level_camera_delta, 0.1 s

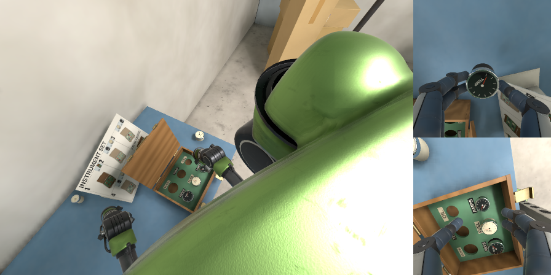R -24 857 289, 0 100 0, 78 0 -63, 68, tips 0 -43 146, 12 42 147, -12 42 147. L -388 848 24, -9 100 0, -89 -8 45, 47, tips 0 34 145, 12 -31 146, -12 -30 146. Base. Head -43 62. Camera 1003, 0 88 47, 100 0 0

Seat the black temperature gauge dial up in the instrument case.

R500500500500500500501t500499500i500500500m500501500 L566481527501520500485t500474492i500524493m500522494 B500500500
